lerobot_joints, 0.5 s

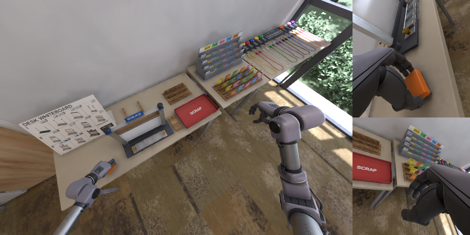R joints 14 39 121 36 -92 19, 501 -400 347, 0 0 -100, 100 0 0, 33, tips 15 23 124, 23 70 125, 5 71 125, -11 40 66, -27 37 59. L joints -39 40 105 38 -24 -29, 276 445 30, 13 21 -97, -85 52 0, 54, tips 14 -13 124, 24 -82 125, 5 -83 125, -11 -40 63, -27 -37 57. Torso joints 532. Base. Head 0 63. Camera 223 0 885, 45 0 -89, 0 -100 0
{"right_j1.pos": 13.7, "right_j2.pos": 39.3, "right_j3.pos": 121.3, "right_j4.pos": 35.6, "right_j5.pos": -91.7, "right_j6.pos": 19.1, "right_grip.pos": 34, "right_thumb_x.pos": 14.8, "right_thumb_y.pos": 22.9, "right_thumb_z.pos": 124.2, "right_index_x.pos": 22.6, "right_index_y.pos": 70.4, "right_index_z.pos": 125.2, "right_middle_x.pos": 5.0, "right_middle_y.pos": 71.1, "right_middle_z.pos": 124.7, "right_ring_x.pos": -11.3, "right_ring_y.pos": 40.1, "right_ring_z.pos": 66.0, "right_little_x.pos": -27.0, "right_little_y.pos": 37.4, "right_little_z.pos": 59.1, "left_j1.pos": -38.8, "left_j2.pos": 39.5, "left_j3.pos": 105.0, "left_j4.pos": 37.8, "left_j5.pos": -24.0, "left_j6.pos": -28.5, "left_grip.pos": 57, "left_thumb_x.pos": 14.4, "left_thumb_y.pos": -12.9, "left_thumb_z.pos": 124.2, "left_index_x.pos": 23.7, "left_index_y.pos": -82.2, "left_index_z.pos": 125.2, "left_middle_x.pos": 5.0, "left_middle_y.pos": -82.5, "left_middle_z.pos": 125.2, "left_ring_x.pos": -11.4, "left_ring_y.pos": -40.0, "left_ring_z.pos": 63.3, "left_little_x.pos": -27.0, "left_little_y.pos": -37.3, "left_little_z.pos": 57.3, "t1.pos": 531.7, "forward.pos": 0.0, "left.pos": 0.0, "turn_left.pos": 0.0, "pan.pos": 0.0, "tilt.pos": 63.0}

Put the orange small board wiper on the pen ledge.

{"right_j1.pos": 13.7, "right_j2.pos": 39.2, "right_j3.pos": 121.3, "right_j4.pos": 35.6, "right_j5.pos": -91.7, "right_j6.pos": 19.1, "right_grip.pos": 34, "right_thumb_x.pos": 14.8, "right_thumb_y.pos": 22.2, "right_thumb_z.pos": 124.0, "right_index_x.pos": 22.7, "right_index_y.pos": 70.8, "right_index_z.pos": 125.2, "right_middle_x.pos": 5.0, "right_middle_y.pos": 71.1, "right_middle_z.pos": 124.7, "right_ring_x.pos": -11.5, "right_ring_y.pos": 40.1, "right_ring_z.pos": 66.1, "right_little_x.pos": -27.5, "right_little_y.pos": 38.1, "right_little_z.pos": 58.8, "left_j1.pos": -42.5, "left_j2.pos": 43.9, "left_j3.pos": 109.0, "left_j4.pos": 32.9, "left_j5.pos": -22.9, "left_j6.pos": -19.3, "left_grip.pos": 41, "left_thumb_x.pos": 17.6, "left_thumb_y.pos": -42.4, "left_thumb_z.pos": 118.1, "left_index_x.pos": 22.7, "left_index_y.pos": -66.2, "left_index_z.pos": 123.2, "left_middle_x.pos": 5.0, "left_middle_y.pos": -66.4, "left_middle_z.pos": 122.1, "left_ring_x.pos": -11.4, "left_ring_y.pos": -40.0, "left_ring_z.pos": 58.4, "left_little_x.pos": -27.0, "left_little_y.pos": -37.3, "left_little_z.pos": 53.6, "t1.pos": 531.7, "forward.pos": 0.1, "left.pos": -0.2, "turn_left.pos": 0.0, "pan.pos": -0.1, "tilt.pos": 63.0}
